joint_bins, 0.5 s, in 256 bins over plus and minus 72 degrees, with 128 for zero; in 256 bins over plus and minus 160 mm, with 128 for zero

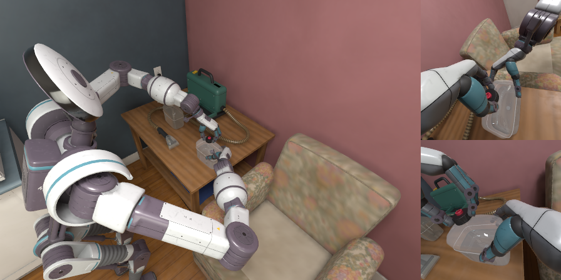R joints 88 49 -87 105 39 -17 95, 721 -8 811, -5 79 -61, 100 6 0, 91, tips 22 3 155, 30 115 156, 6 114 155. L joints 119 44 -103 109 72 -44 25, 715 41 903, -1 1 -100, -67 74 1, 37, tips 22 -28 153, 31 -84 154, 5 -86 154. Torso joints 421. Base. Camera 119 -726 1797, 45 57 -68, 79 -62 0

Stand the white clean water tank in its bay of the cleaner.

128 128 128 128 128 128 128 164 128 128 128 128 128 128 128 128 128 113 124 149 109 179 109 31 47 128 128 128 128 128 128 128 128 128 128 128 128 128
